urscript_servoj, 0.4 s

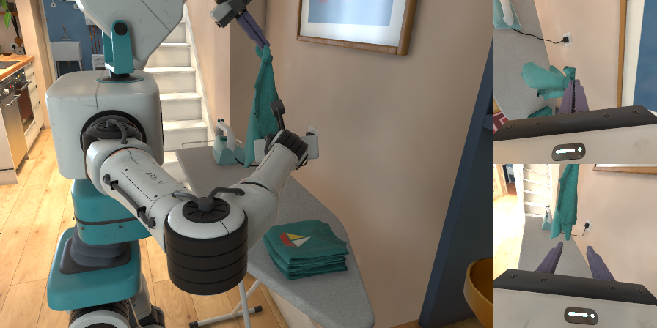R joints 86 75 -85 129 -59 23 -40, 442 -81 1134, 39 87 -31, 92 -37 12, 60. L joints 145 40 -92 100 101 -95 -29, 472 180 1358, 67 1 -74, 74 2 67, 3. Torso joints 388. Base. Camera 85 -860 1434, 29 88 -38, 95 -30 2
servoj([1.5039, 1.3095, -1.4911, 2.2502, -1.0282, 0.3950, -0.7018]) # right
rq_move(135) # right
servoj([2.5326, 0.6986, -1.6056, 1.7384, 1.7547, -1.6632, -0.5105]) # left
rq_move(249) # left
set_torso([0.388])
set_base([0.000, 0.000, 0.0000])

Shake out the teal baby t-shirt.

servoj([2.5331, 0.6995, -1.6055, 1.7403, 1.7536, -1.6624, -0.5092]) # left
rq_move(253) # left
set_base([0.000, 0.000, -0.0004])
